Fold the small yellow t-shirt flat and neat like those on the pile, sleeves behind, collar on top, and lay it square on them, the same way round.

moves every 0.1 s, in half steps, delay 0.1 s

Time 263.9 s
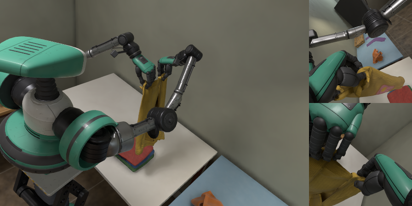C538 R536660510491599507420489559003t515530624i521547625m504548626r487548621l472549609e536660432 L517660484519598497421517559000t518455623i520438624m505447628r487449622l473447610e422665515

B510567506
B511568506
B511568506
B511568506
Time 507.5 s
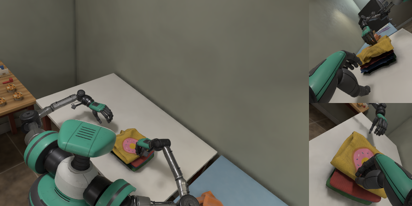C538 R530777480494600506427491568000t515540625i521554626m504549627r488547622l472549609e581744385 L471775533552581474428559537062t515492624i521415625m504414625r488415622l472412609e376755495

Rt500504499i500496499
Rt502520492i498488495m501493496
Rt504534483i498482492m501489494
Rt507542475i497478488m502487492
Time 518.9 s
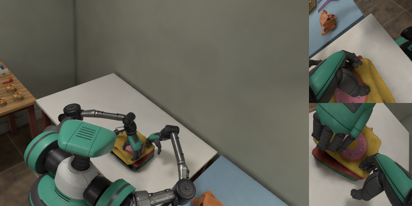C538 R550776490513599489426517565063t515508624i521585625m503585625r487586621l472588609e578739402 L514775476479597512426476563062t515492624i521414625m504415625r488415622l472412609e430744508

hold
hold
Rm501499501
hold
Ri500500499
hold
hold
Rm500500499
Ri499500500
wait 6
Rm500500501
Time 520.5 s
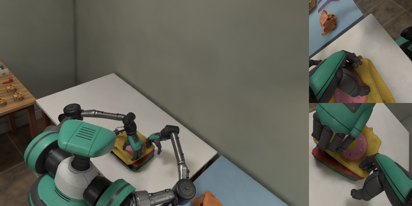C538 R550776490513599489426517565063t515508624i521586625m504586626r487586621l472588609e578739402 L514775476479597512426476563062t515492624i521414625m504415625r488415622l472412609e430744508

hold
hold
hold
Rm499500500
hold
hold
Ri501500500
R502502500
hold
Rm501500500
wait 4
Ri499499501
hold
hold
hold
Rm499500500
Ri500500499
hold
hold
hold
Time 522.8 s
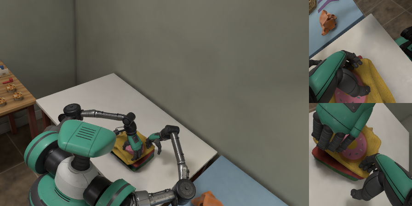C538 R550776490513599489426517565063t515508624i521586625m504586625r487586621l472588609e578740402 L514775476479597512426476563062t515492624i521414625m504415625r488415622l472412609e430744508

hold
hold
Rm500499500
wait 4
Rm501500500
hold
L502502500
L502504500
R500502498m500499501 L502506498
L502504498
R504502498 L504502496m500499501
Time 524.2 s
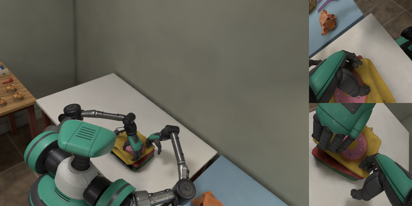C538 R550776490513599489426517565063t515508624i521586625m505586625r487586621l472588609e578740402 L514776476479597511426476563062t515492624i521414625m504415625r488415622l472412609e430744508

L506500496
R506502498m499499500 L506500496
R506502498i500499501 L506500496i500501500
R506502498 L508500496
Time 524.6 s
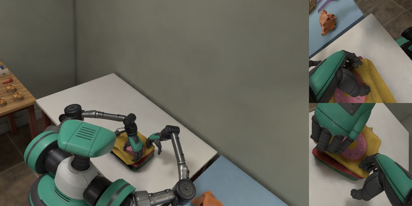C538 R551776490513599489426517565063t515508624i521586625m504586626r487586621l472588609e578740401 L515776475479597511426476563062t515492624i521414625m504415625r488415622l472412609e431744507

R506502498 L508500496
R506502498 L506500496i500499500m499498500
R506502498 L506500496i500499500
R506502498 L506500496
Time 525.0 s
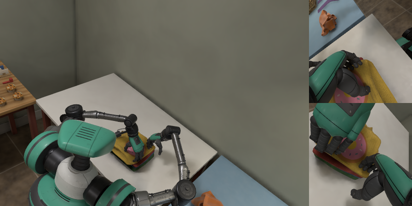C538 R551776490513599489426517565063t515508624i521586626m504585626r487586621l472588609e578740401 L517776474479597512426476563062t515492624i521415625m504415626r488415622l472412609e433744507

R506502498i499498499 L508500498m500499500e506490498
R506502498 L508500498e506490498
R506502498m501500499 L506498496m501501500e508496498
R506504498 L506500494
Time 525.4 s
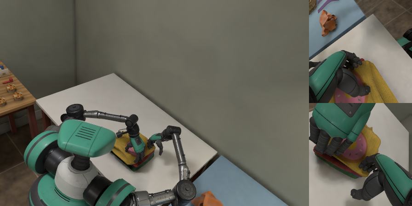C538 R552776489513599489426517565062t515508624i520584625m504585626r487586621l472588609e578739400 L518776473479597512426476563063t515492624i521414625m503413625r488415622l472412609e434743507

R504502498i501500500 L506500496
R502500498
hold
Ri500501500m500499501
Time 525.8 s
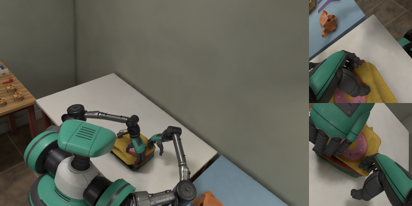C538 R553776489513599489426517565063t515508624i521585625m504586625r487587621l472588609e578740400 L519776473479597512426476563062t515492624i521414625m504415625r488415622l472412609e435743507

Rr500499501
Rm499499501
hold
Rr501499500
hold
hold
Ri500500501
hold
Rr499500499
Rm500499500
hold
hold
Ri500501499
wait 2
Ri501500500m501500500
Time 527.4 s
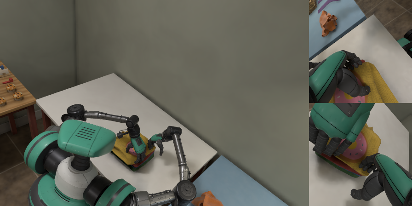C538 R553776489513599489426517565063t515508624i521586625m504585625r487586621l472588609e578740400 L519776473479597512426476563062t515492624i521414625m504415625r488415622l472412609e435743507

Rr500500501
hold
Rm500500499
hold
hold
hold
Ri499500500
Rm500500501
hold
Rm499500501r500500499
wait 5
Rr500500501
Ri501500501
Rm501500500
hold
hold
hold
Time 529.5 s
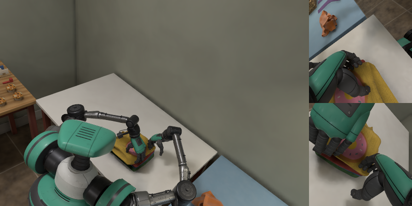C538 R553776489513599489426517565063t515508624i521585625m504586625r487586621l472588609e578740400 L519776473479597512426476563062t515492624i521414625m504415625r488415622l472412609e435743507

hold
Rr500499499
Ri500501499m499500500
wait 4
Ri499500500r500501501
hold
hold
hold
Rm501500500
Ri501500500
hold
Rr501499500
Ri500500501
hold
hold
Rm499500501
Rr499500499
hold
Ri500500499
hold
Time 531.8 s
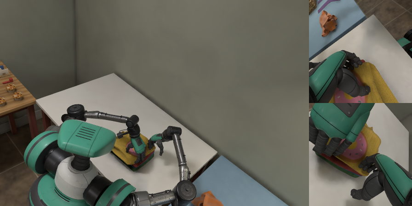C538 R553776489513599489426517565063t515508624i521585625m504586626r487586621l472588609e578740400 L519776473479597512426476563062t515492624i521414625m504415625r488415622l472412609e435743507

Rr500500501
Rm500500499
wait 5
Rm500500501
Ri500500501
Rr500500499
hold
hold
hold
Rm501500500r500500501
hold
Ri500500499
hold
hold
hold
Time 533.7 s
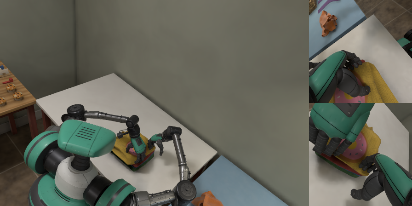C538 R553776489513599489426517565063t515508624i521585625m505585625r487586622l472588609e578740400 L519776473479597512426476563062t515492624i521414625m504415625r488415622l472412609e435743507

R500494500m499500500 L500494500
R500488500 L500486500
R500484500 L500482500
R500482498 L500480500
R500478498 L500478500
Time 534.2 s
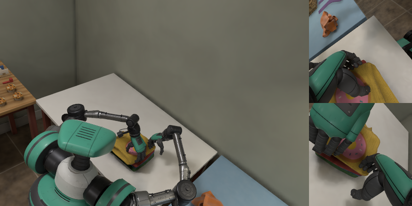C538 R553774489513599489426517565063t515508624i521585625m504585625r487586622l472588609e578739400 L519774473479597511426476563062t515492624i521414625m504415625r488415622l472412609e435742506

R500478500 L500478500
R500478500 L500478500
R498476500 L498478500
R498474500 L496476502498500498500
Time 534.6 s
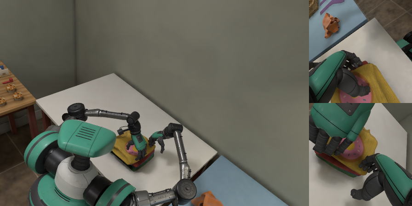C538 R553770489513598489426517565063t515508624i521585625m504585625r487586622l472588609e578737401 L519770473479597512426476563062t515492624i521414625m504415625r488415622l472412609e436740506

R500476502500498502500 L492474504498500494500
R500478502502498502500 L482472510496498490500
R500476502 L474470518494498488500
R498474504502500502500 L466470524494498488500
